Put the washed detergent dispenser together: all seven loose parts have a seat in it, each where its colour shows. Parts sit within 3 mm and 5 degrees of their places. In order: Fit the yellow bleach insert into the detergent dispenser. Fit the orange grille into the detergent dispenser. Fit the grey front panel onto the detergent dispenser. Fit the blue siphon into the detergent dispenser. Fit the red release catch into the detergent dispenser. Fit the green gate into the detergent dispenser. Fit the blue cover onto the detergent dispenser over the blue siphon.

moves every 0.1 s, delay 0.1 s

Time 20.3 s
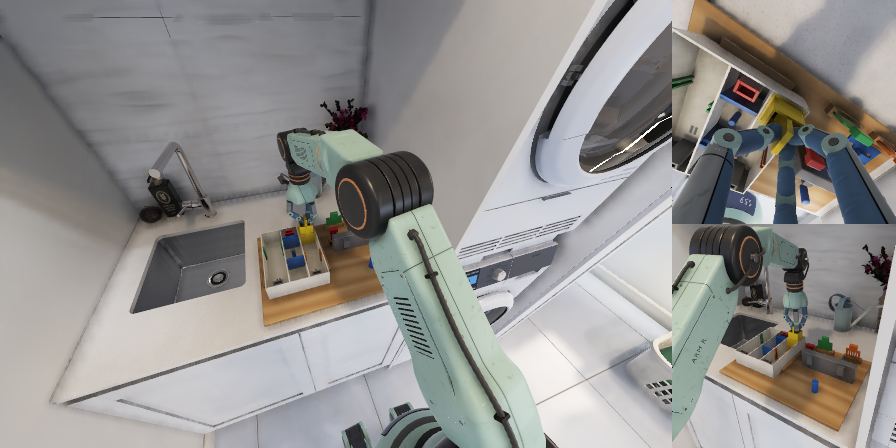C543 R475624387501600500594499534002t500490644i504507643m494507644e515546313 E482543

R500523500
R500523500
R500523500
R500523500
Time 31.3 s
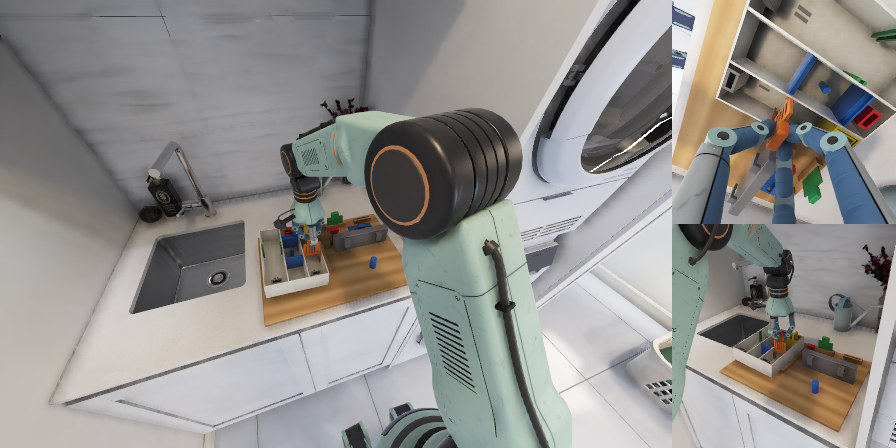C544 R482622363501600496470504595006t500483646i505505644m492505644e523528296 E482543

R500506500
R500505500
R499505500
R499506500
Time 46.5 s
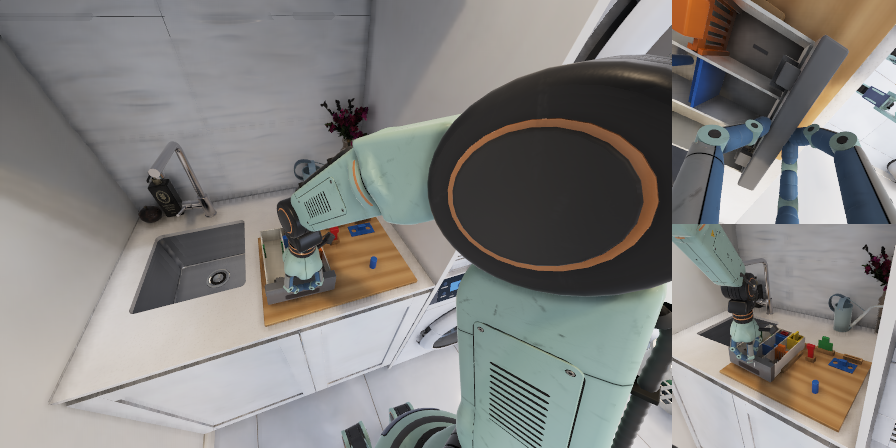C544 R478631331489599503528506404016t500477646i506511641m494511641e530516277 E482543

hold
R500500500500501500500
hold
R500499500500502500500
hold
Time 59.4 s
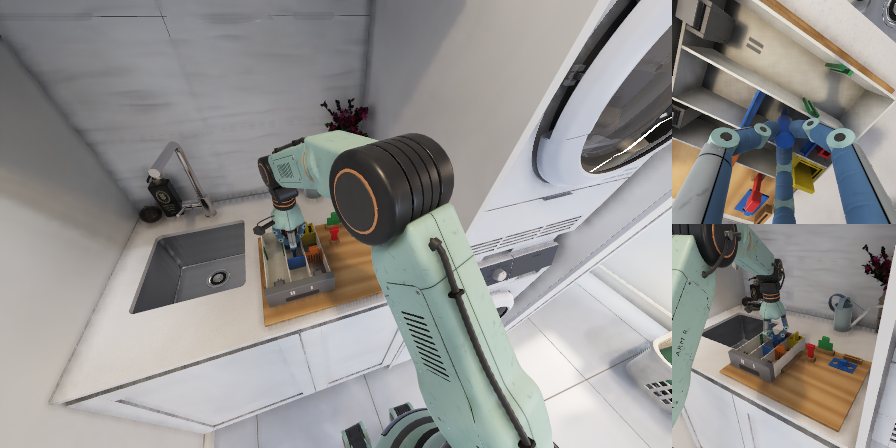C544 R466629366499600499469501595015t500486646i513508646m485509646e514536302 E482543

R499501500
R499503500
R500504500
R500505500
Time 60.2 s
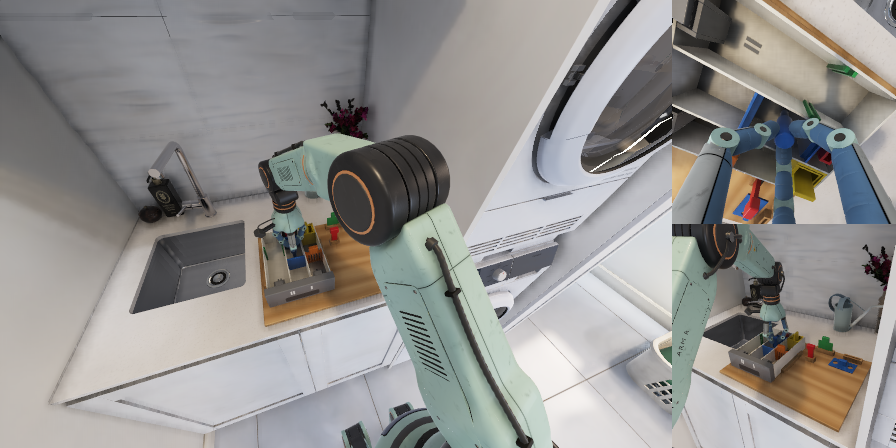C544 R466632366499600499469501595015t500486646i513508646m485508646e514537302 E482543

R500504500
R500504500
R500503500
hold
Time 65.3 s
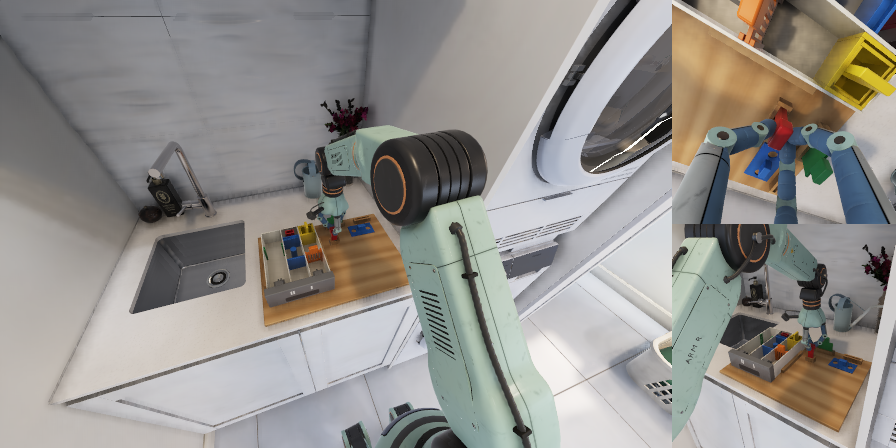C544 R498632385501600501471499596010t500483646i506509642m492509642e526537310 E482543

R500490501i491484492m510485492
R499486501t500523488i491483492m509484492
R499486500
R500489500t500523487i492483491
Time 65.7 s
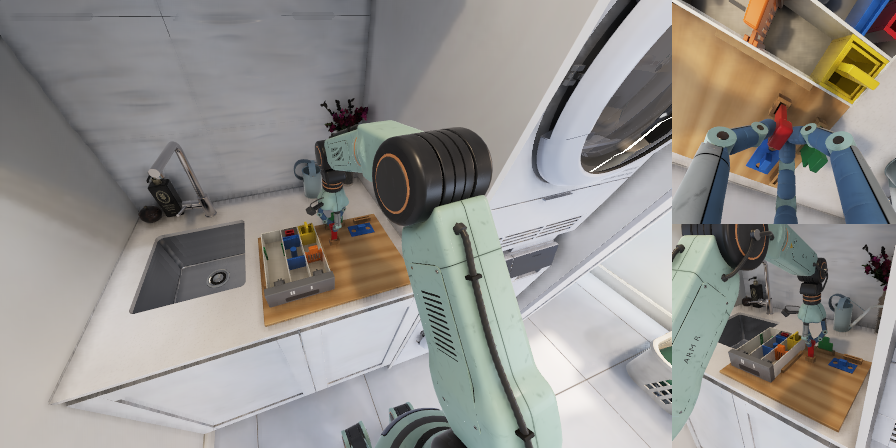C544 R498627385501600501471499596010t500482647i506508643m492508643e526536309 E482543

R500494500t500524486i493483491m508484491
hold
R500500500t500525486i495482492m507484492
hold
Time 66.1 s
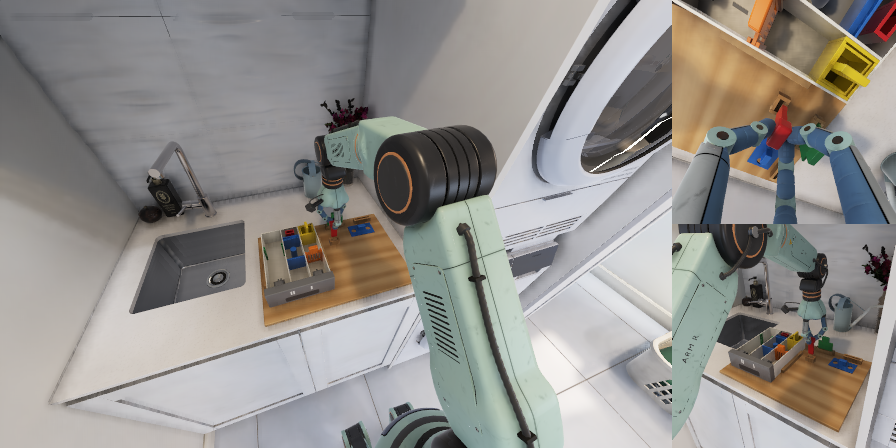C544 R498625385501600501471499596010t500482647i506508643m492508643e527535308 E482543

R500499500
R500495500i496482493m505484493
R498489500
R493480500t500526485i498481493m504484493
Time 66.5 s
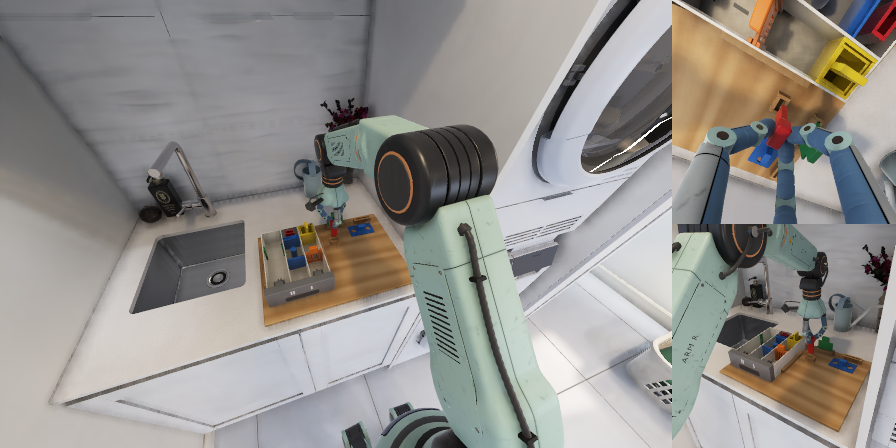C544 R498623385501600501471499596010t500482647i506508643m492507643e527535307 E482543

R485474500499499500500
R473473500
R462476500498499500500i499481494m503483494
R454482500498498500500
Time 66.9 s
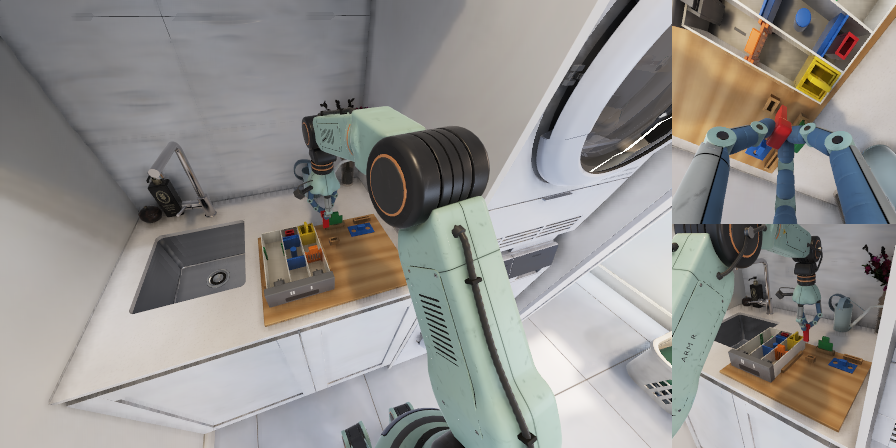C544 R489612385501600500470500595010t500482647i506507643m492507643e524535307 E482543

R451491500498498500500
R453501499
R457508499499499500500
R467514500499499500500
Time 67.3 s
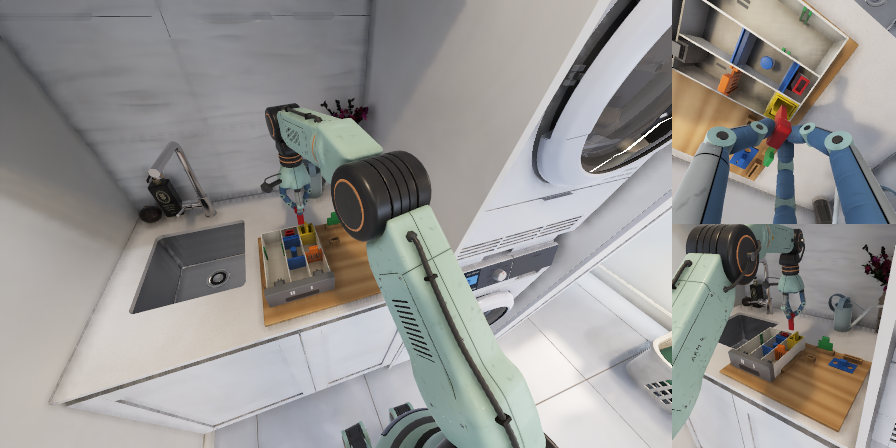C544 R469610385501600498468502595010t500481647i506507643m492507643e514545311 E482543

R478517500t500527484m503483494
R488515500
R496510500
hold
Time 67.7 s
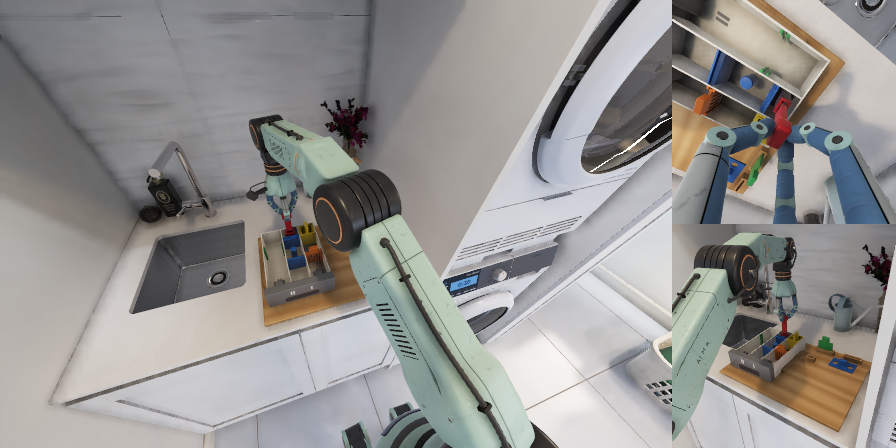C544 R461616385502600497467503594010t500481647i506507643m492507643e507554314 E482543

hold
hold
R501500500
R501501500501500500500
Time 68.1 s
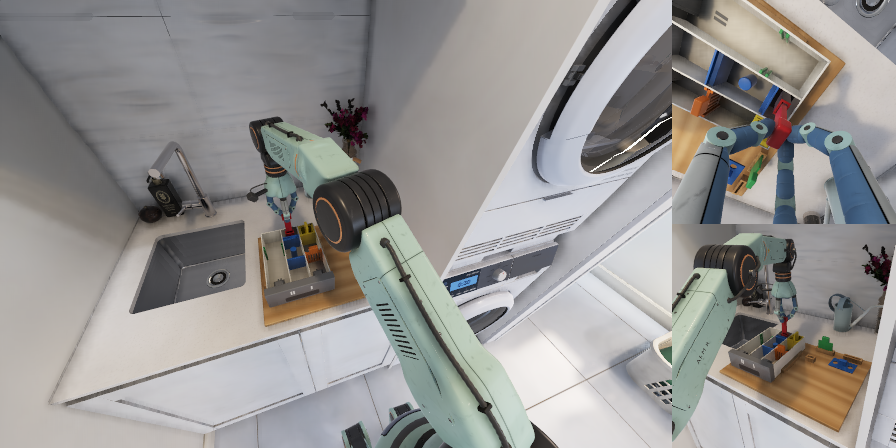C544 R460617385501600497467503594010t500481647i506507643m492507643e507554314 E482543

R501502500502501500500
R500503500
R500505500
R500506500
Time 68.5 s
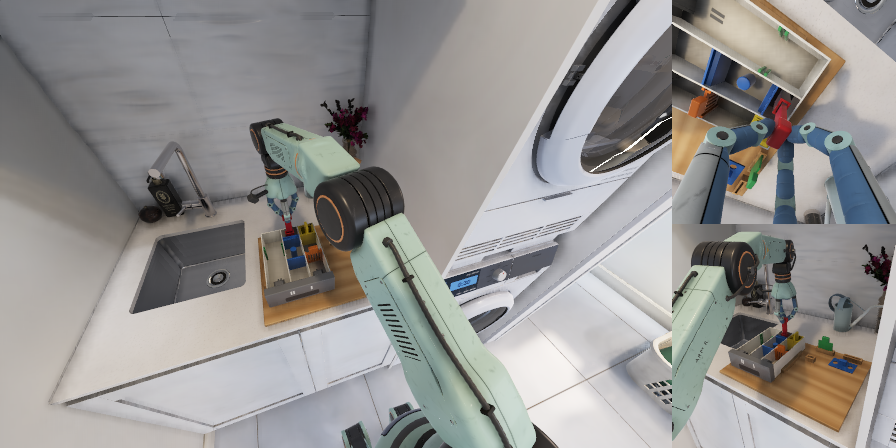C544 R461618385501600499468501595010t500481647i506507643m492507643e507552313 E482543

R500505500
R500505500
R500506500
R500505500
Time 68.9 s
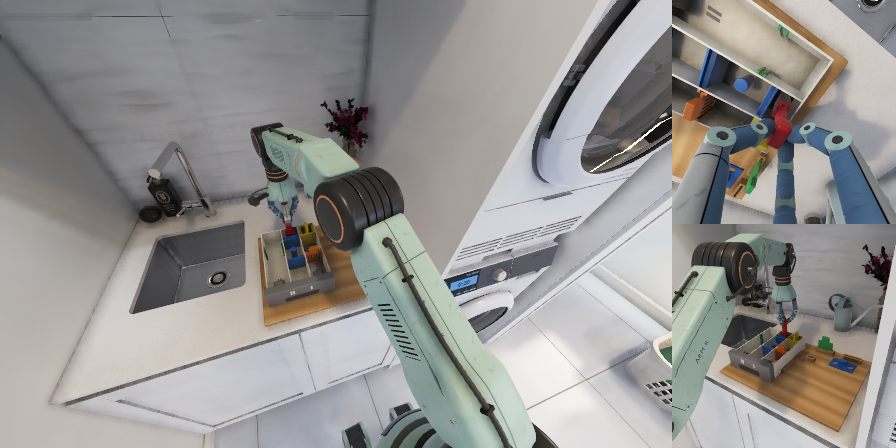C544 R461620385501600499468501595010t500481647i506507643m492507643e507552313 E482543

R500505500
R501505500
R501506500
R500505500
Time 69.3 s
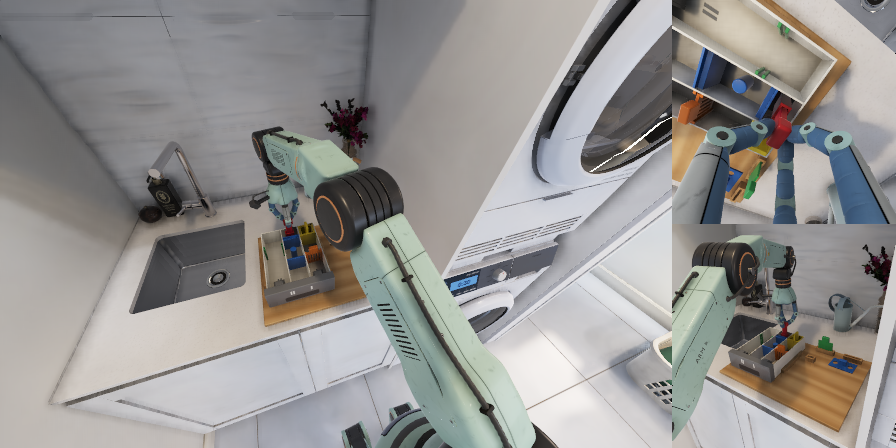C544 R461622385501600499468502595010t500481647i506507643m491507643e507553314 E482543

R500505500
R500505500
R500505500
R500505500
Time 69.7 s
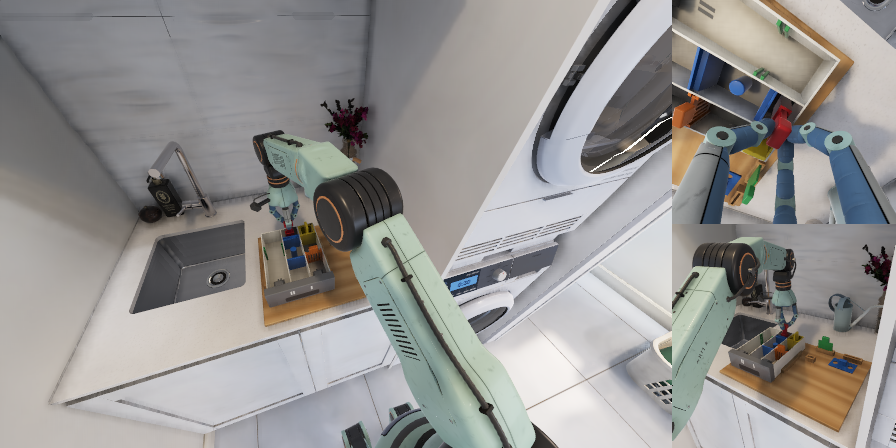C544 R461625385501600499468502595010t500481647i506507643m492507643e507553314 E482543

R500505500
R500505500
R500505500
R500505500
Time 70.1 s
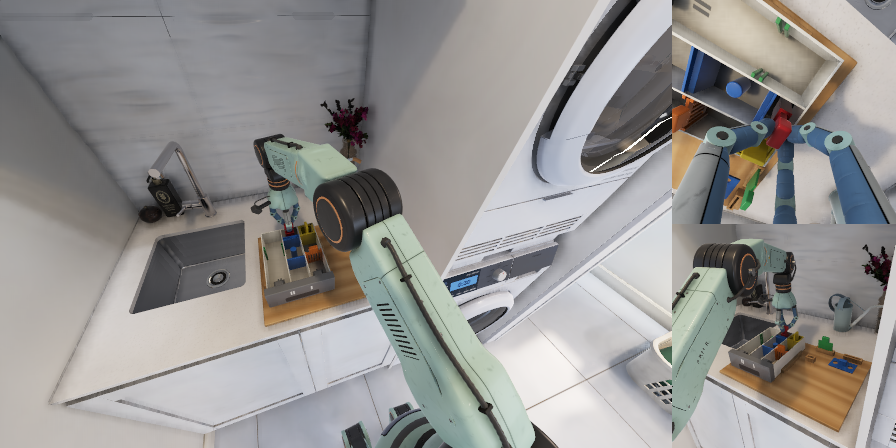C544 R461627385501600499468502595010t500481647i506507643m492507643e507553314 E482543

R500505500
R500505500
R500505500
R500506500
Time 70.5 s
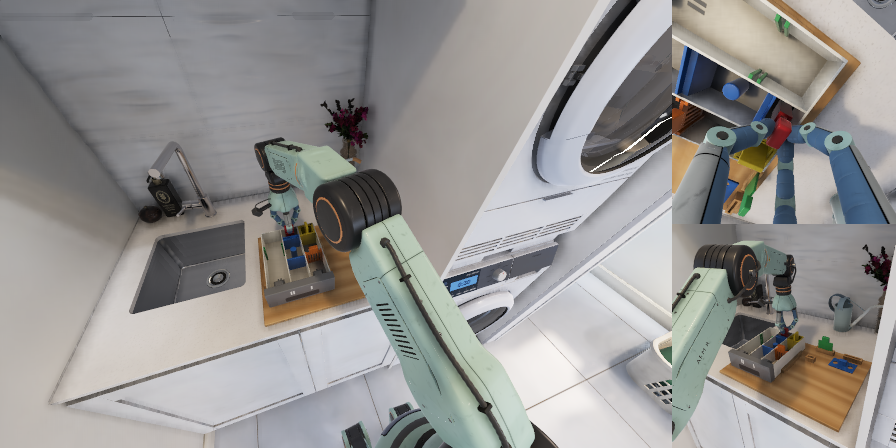C544 R461629385501600499468501595010t500481647i506507643m492507643e507554314 E482543

R501506500
R501505500
R500504500
R500504500
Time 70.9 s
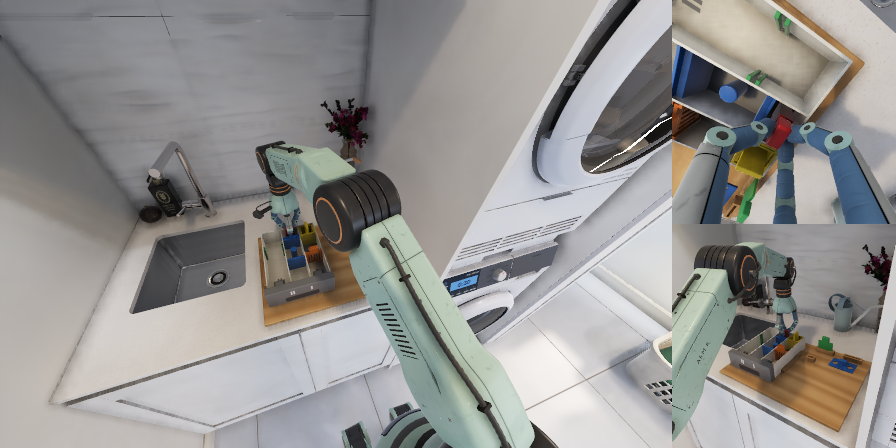C544 R461631385501600499468501595010t500481647i506507643m492507643e507554315 E482543

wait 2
R500502500t500515493i498492498m503494498
R500500500t500501500i499500500m501500500
R500499500t500498500i502501500m498501500
R500498500t500496500i504502500m496501500
R500494500t500490499i513505501m488505501
R502489501t500485498i522509502m480508502
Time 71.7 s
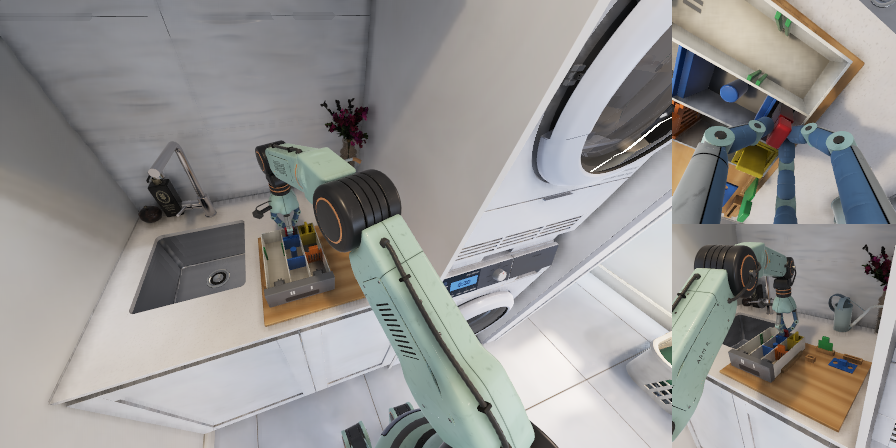C544 R461631384501600499468502595015t500478648i507509643m491509643e507554314 E482543

R509484505t500490499i518507502m483507502
R519481510t500496500i511504502m490504502
R531484516500501501500
R539490520
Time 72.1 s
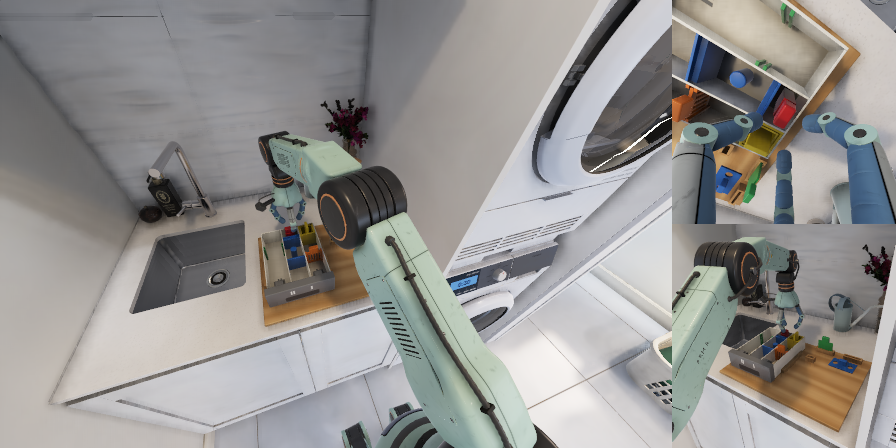C544 R465624387501600499468501595048t500466646i527516646m473516646e510552315 E482543

R544493523501501500500
R544496523501502500500
R543499522
R540502521
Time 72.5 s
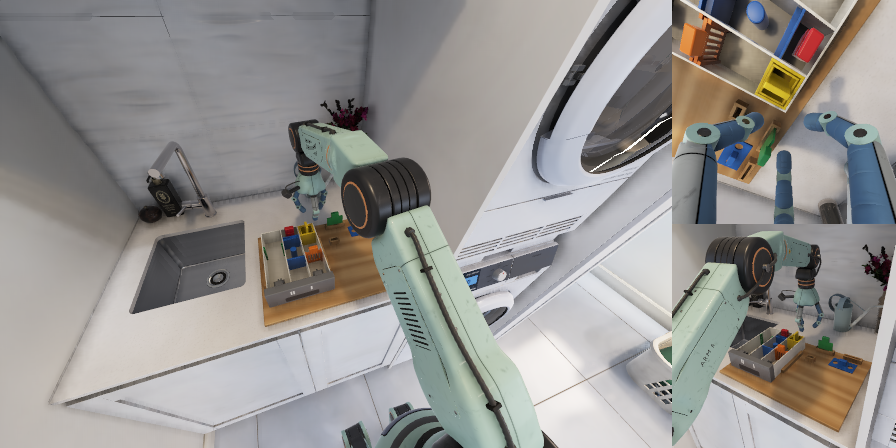C544 R483621396500600500470500595049t500467647i528517646m472516646e518551318 E482543

R533504517
R525506513500501500500
R514507507
R506507503
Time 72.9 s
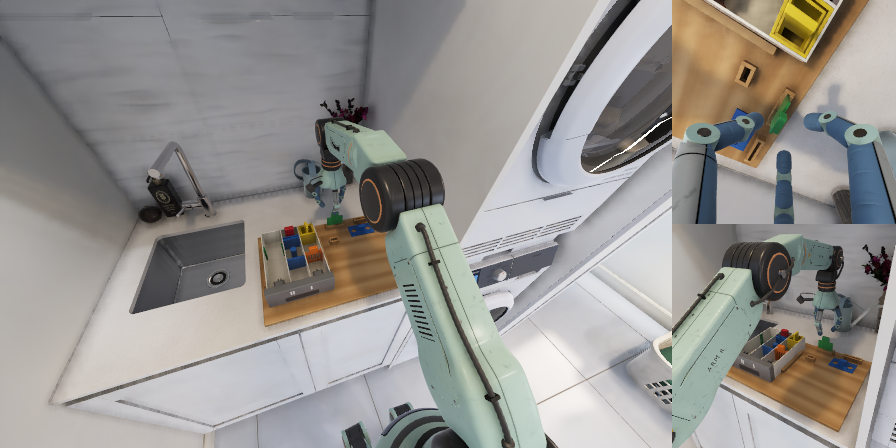C544 R498622404500600500471500596049t500467647i528517646m472516646e525553322 E482543

R501504501
R500502500
hold
hold
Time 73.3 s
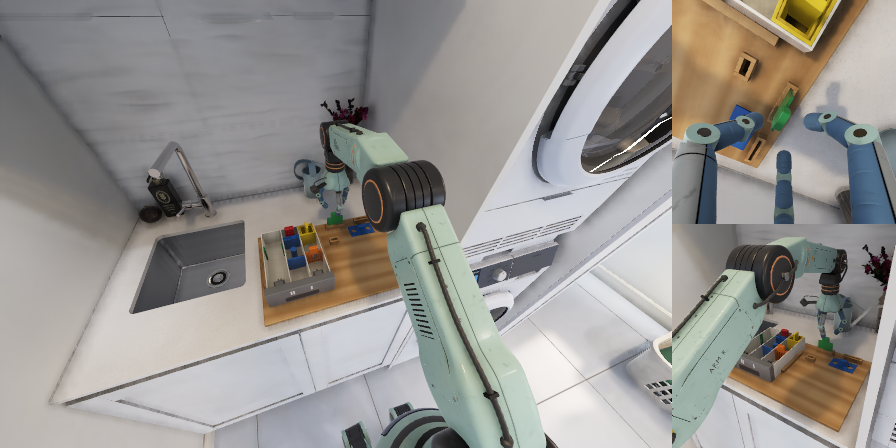C544 R499624404500600500471500596049t500467647i528517646m472516646e525554323 E482543

R499502500501500499500t500505500i496497500m504498500
R499505500
R498508499501500499500t500505500m504498500
R499511499501500499500t500505500i496498500m504498500
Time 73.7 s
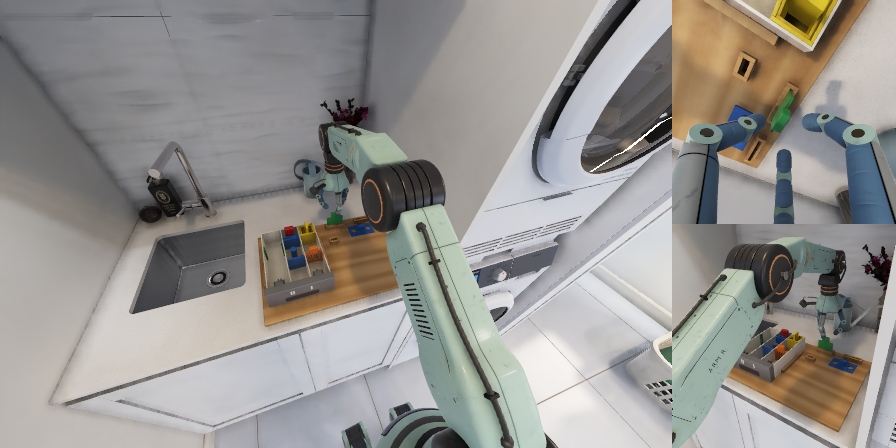C544 R499625405501600501471500596043t500471647i525515646m474515646e525554322 E482543

R499512499501500499500t500505500i496498500m504498500
R500511500t500505500i496498500m504498500
R500509500t500505500i496497500m504497500
R500506500t500505500i496497500m504497500
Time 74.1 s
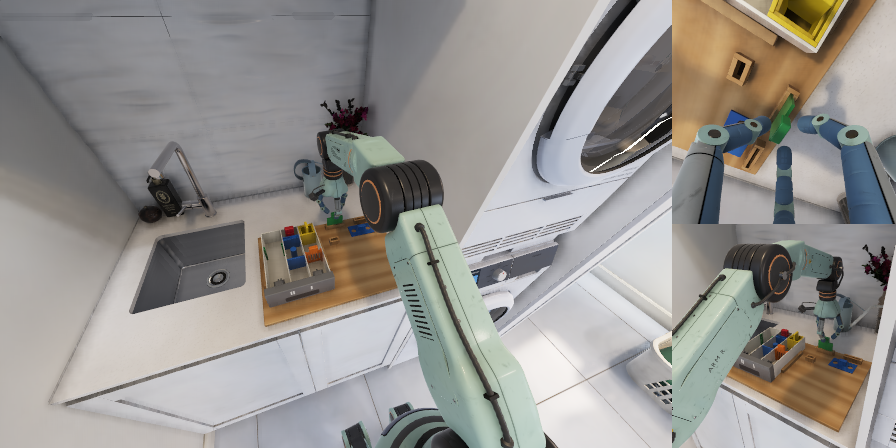C544 R499630404502600502471499596033t500476647i521512646m479513646e524554322 E482543

R500503500t500505500i496498500m504497500
Rt500505500i496498500m504498500
Rt500505500i496498500m504498500
Rt500505500i496498500m504498500
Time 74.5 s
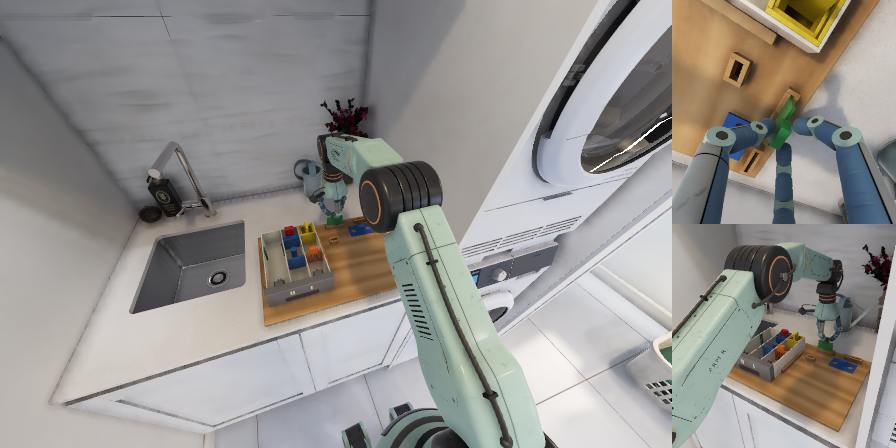C544 R499632404502600502471499596022t500482647i517510647m483510647e524554323 E482543

Rt500501500i499499500m501500500
Rt500508496i490494495m510494495
Rt500516491i481488487m519488487
Rt500522487i475484481m525484482
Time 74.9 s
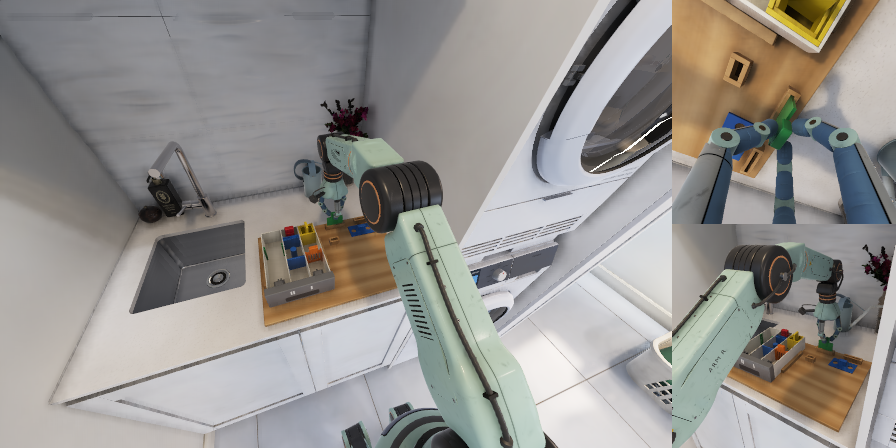C544 R499632404502600502471499596018t500484647i515509647m485509647e524554323 E482543

R500498500i481485485m519485485
R500494500t500522487i486485489m513485490
R500489500t500521488i487485490m512485490
R499486500i488485490m511485490
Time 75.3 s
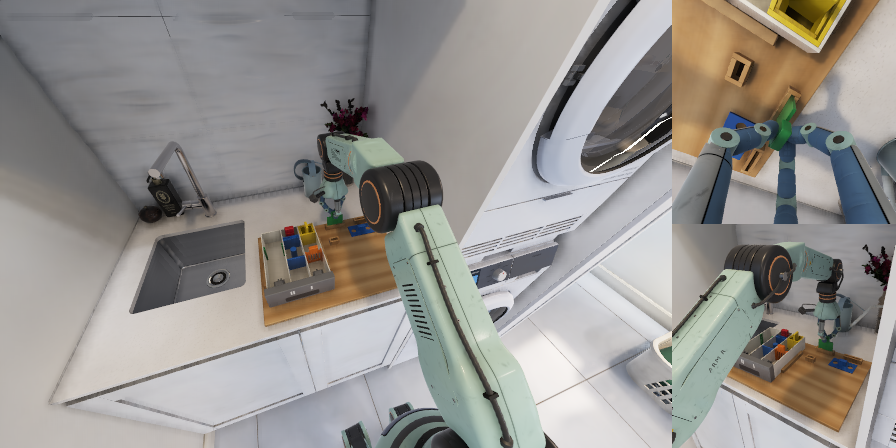C544 R499631404502600501471499596007t500486646i506508643m494508643e524554322 E482543

R499487500
R500490501i488484489m511483489
R500494500
R500498500t500522487i489483489m510483490
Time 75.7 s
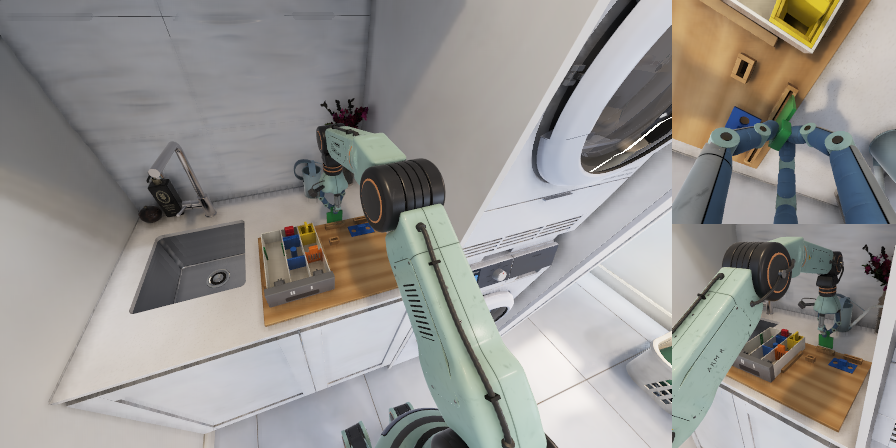C544 R499625404502600502471499596007t500486646i506508643m494508643e524553322 E482543

hold
Ri490483490
R500499500i491483490m509483490
R500495500t500521488i483487487m516487487
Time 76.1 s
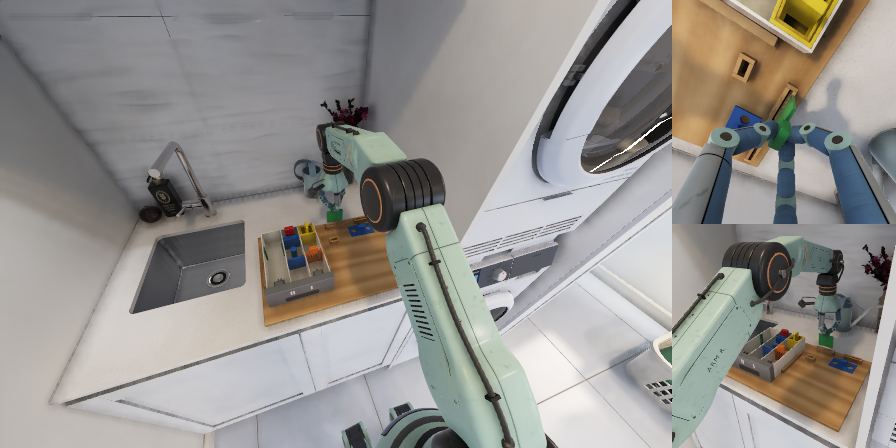C544 R499625404502600502471499596007t500485646i506507643m494507643e524553322 E482543

R498489499
R493480495
R488473491
R478470484
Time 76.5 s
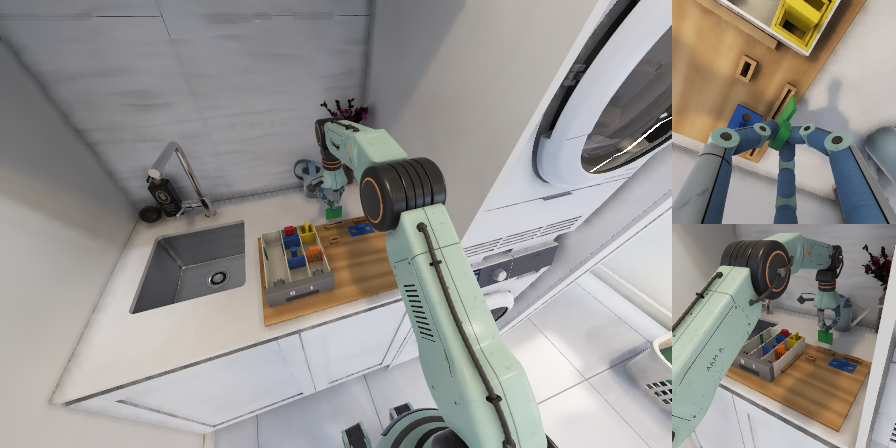C544 R497620403502600502471499596007t500485646i506508643m494507643e524551321 E482543

R468473477499499500500
R463478472
R461485471498499499500
R459490470
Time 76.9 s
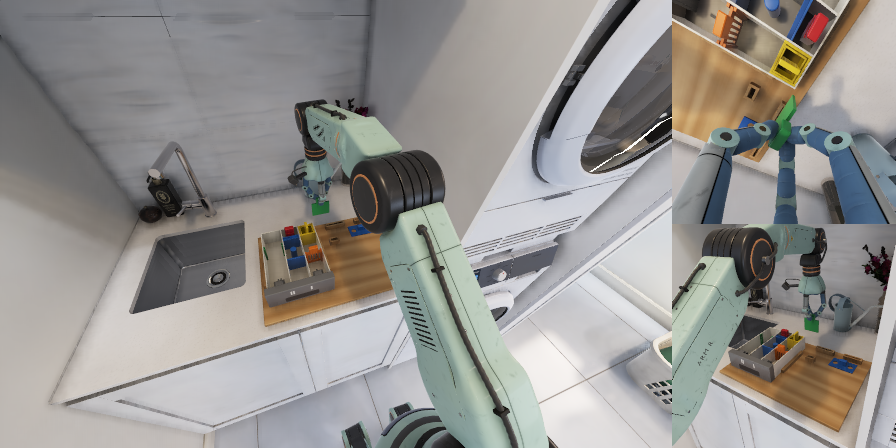C544 R485608394502600501471499596007t500485646i505508643m494507643e519546315 E482543

R459495470499499500500
R459499469499498500500
R459504469
R461509471498499500500
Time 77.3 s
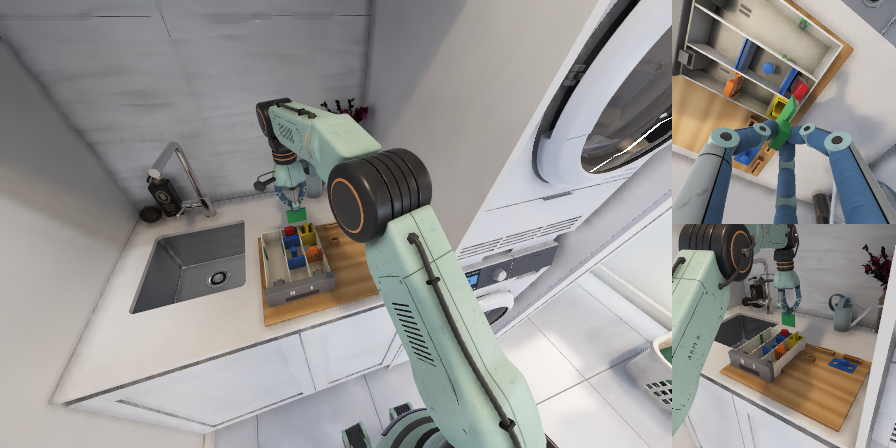C544 R467606381503600500469501595007t500485646i505508643m494507643e512543308 E482543

R465514474
R474518482
R483519487
R492515493i485486487
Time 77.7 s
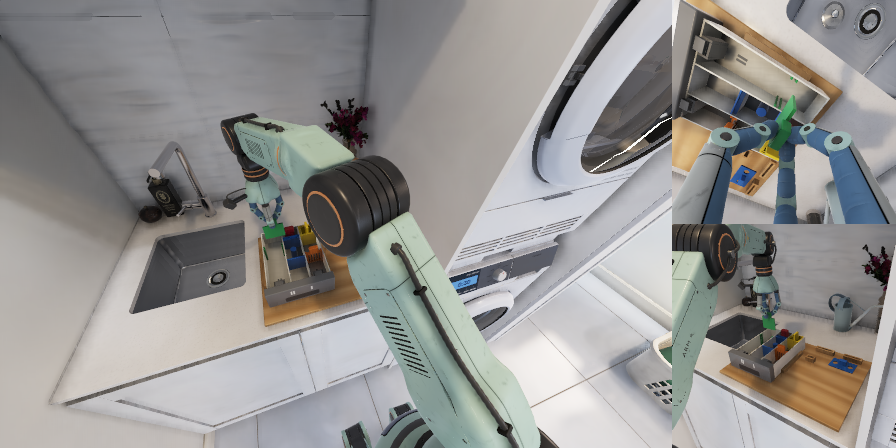C544 R452611370504600498468503595007t500485646i505508643m494507643e505544305 E482543

R497510498
R500505500
hold
hold
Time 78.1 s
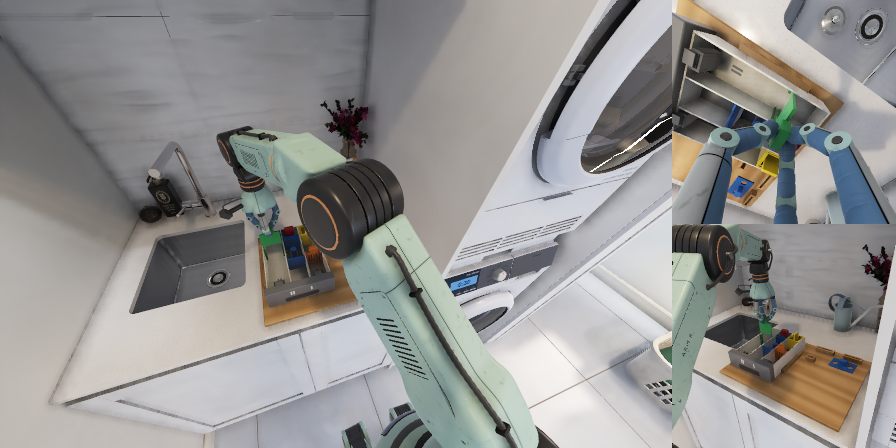C544 R450616368503600498468503595006t500485646i506507643m494507643e504545304 E482543

R500500500
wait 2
R500501500499500500500
R501503499
R501505500
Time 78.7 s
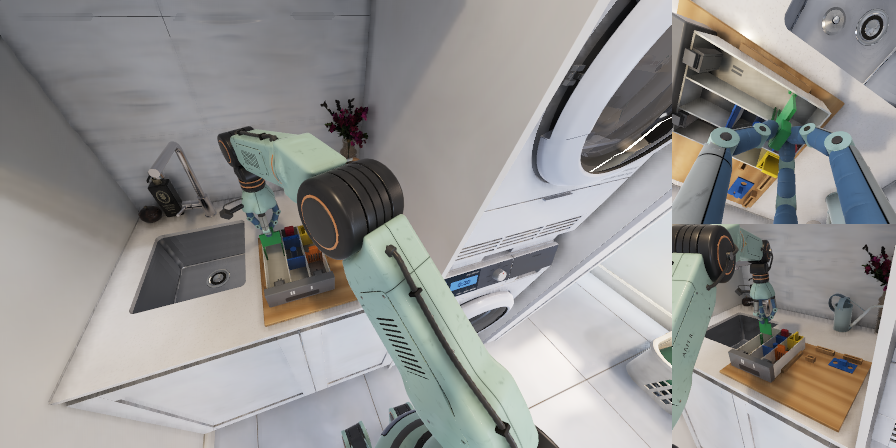C544 R450617368503600497468504595006t500485646i506507643m494507643e504545304 E482543

R500505500
R500505500
R500505500
R500505500
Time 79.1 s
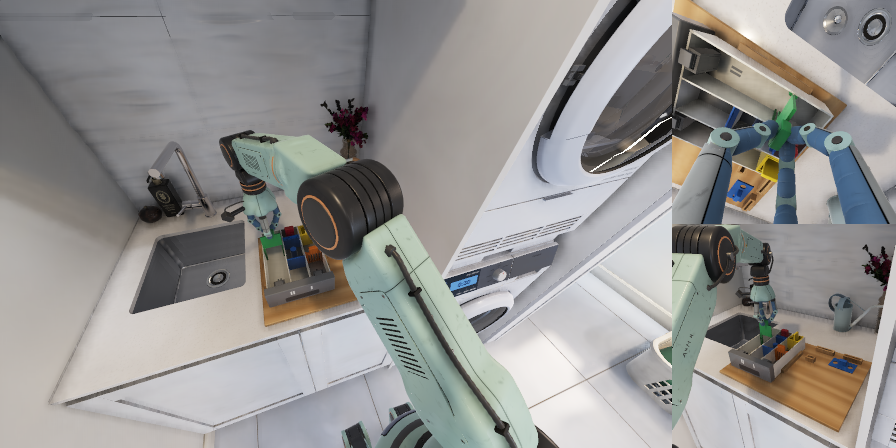C544 R450619368503600497468504595006t500485646i506507643m494507643e504545305 E482543

R500505500
R500505500
R500505500
R500505500
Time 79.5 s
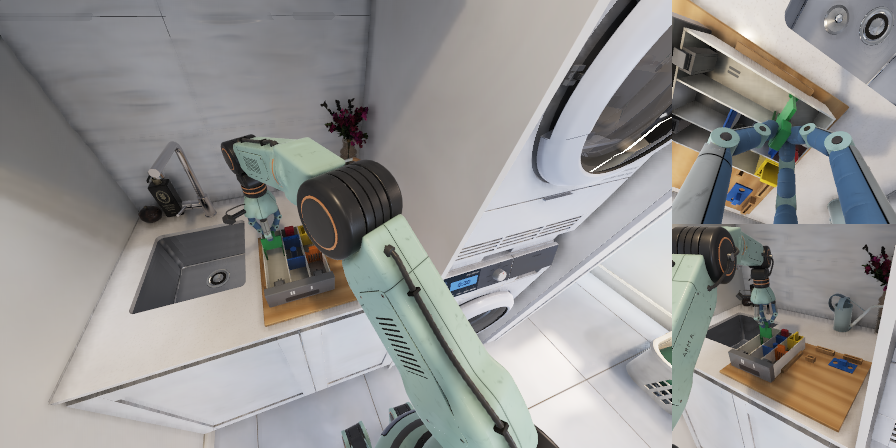C544 R450621368503600497468504595006t500485646i506507643m494507643e504545305 E482543

R500505500
R500505500
R500506500
R500506500
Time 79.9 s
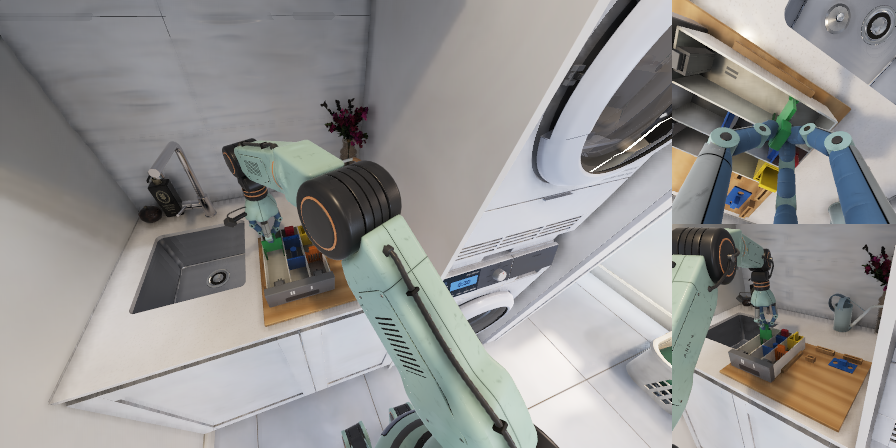C544 R450623368503600497468504595006t500485646i506507643m494507643e504546305 E482543

R500505500
R500504500
R500505500
R500505500
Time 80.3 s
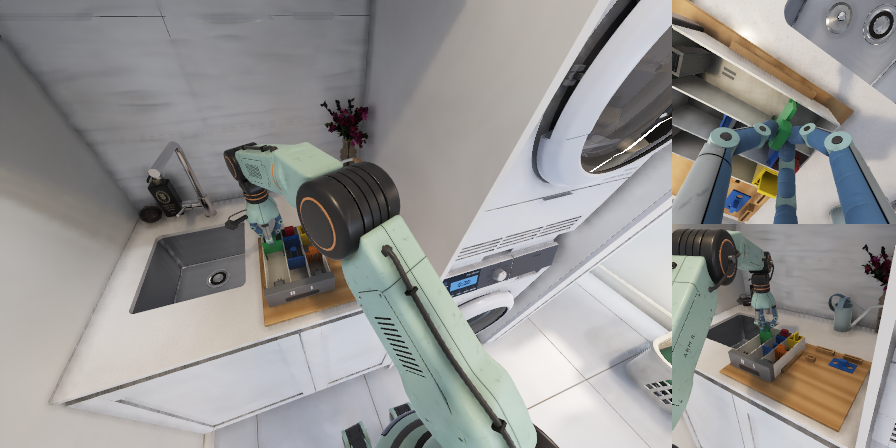C544 R450626368503600497468504595007t500485646i506507643m494507643e503546305 E482543

R500505500i485485487m516485487
R500505500
R500506500
R500506500
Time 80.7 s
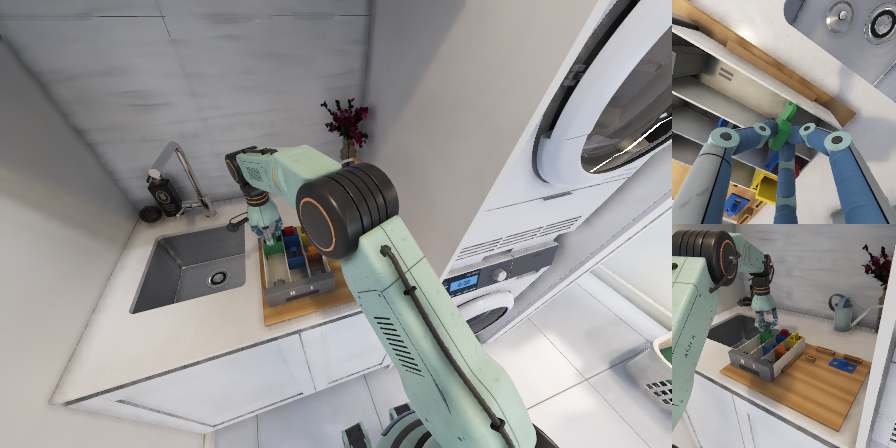C544 R450628368503600497468504595006t500485646i506507643m494507643e503547306 E482543

R500505500
R500505500
R500505500
R500505500
